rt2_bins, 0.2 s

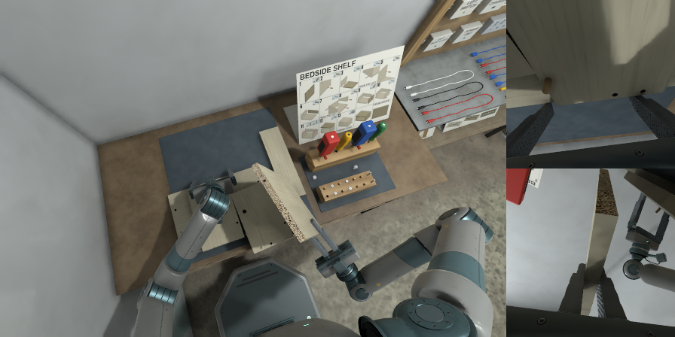R 326 -203 1022, 85 38 37, -22 89 -41, 18. L 620 51 886, 59 0 -81, -2 100 -2, 128. Base. Camera 284 -2 1810, 33 -11 -94, -31 -95 0

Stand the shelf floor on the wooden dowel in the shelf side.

0 131 118 135 163 132 148 254 112 128 128 128 128 128 0 128 128 128
